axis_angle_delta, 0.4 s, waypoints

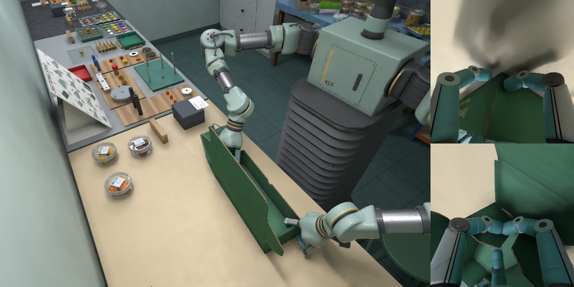R 519 -122 38, 45 18 -87, -88 26 -40, 1, tips 0 -5 130, 3 4 130, -14 -2 132. L 486 220 13, 2 -41 -91, 49 80 -34, 19, tips 0 12 126, 21 -13 140, -10 -12 128. Base. Camera 898 381 805, -39 -58 -72, -81 58 -2

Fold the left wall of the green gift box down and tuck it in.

right position: 0.5 0.1 -0.2; rotation: 0.14 0.02 0.99 2.4; gripper: 0.9; thumb: 0.0 1.3 -1.1; index: -1.7 -1.2 -1.9; middle: 2.7 -0.5 -2.1
left position: -1.5 -0.1 -0.1; rotation: -0.26 0.06 0.96 2.9; gripper: 0.4; thumb: 0.0 -0.6 -0.3; index: 0.0 0.0 0.0; middle: 1.1 1.3 -1.1
base: 0.0 0.0 0.0
